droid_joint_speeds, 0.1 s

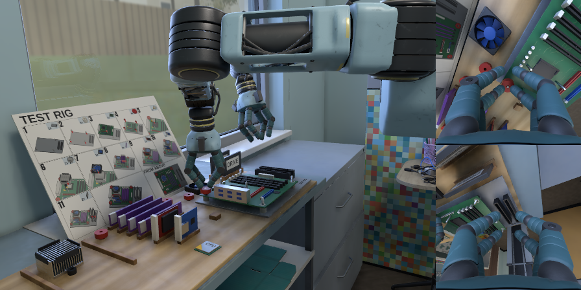R joints 97 30 -106 73 -61 90 -28, 490 -141 134, -35 14 -93, -38 -92 0, 23, tips 19 -20 131, 19 19 131, -19 19 131, -19 -19 131. L joints 94 30 -110 88 -85 69 -93, 511 106 63, 3 -6 -100, -86 -50 0, 10, tips 18 14 131, 19 -13 131, -19 -14 131, -19 11 130. Torso joints 675. Base. Camera -4 783 342, 56 -80 -22, -82 -56 -5

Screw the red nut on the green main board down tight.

[0.01, 0.02, 0.00, 0.04, 0.00, -0.01, 0.01, 0.79, 0.000, 0.000, 0.000, 0.000, 0.000, 0.000, 0.000, 0.000, 0.000, 0.000, 0.000, 0.000, 0.07, 0.01, 0.01, 0.04, 0.02, 0.07, 0.44, 0.87, 0.000, 0.000, 0.000, 0.000, -0.010, 0.000, 0.000, 0.000, 0.000, 0.000, 0.011, 0.005, 0.000, 0.000, 0.000, 0.00]
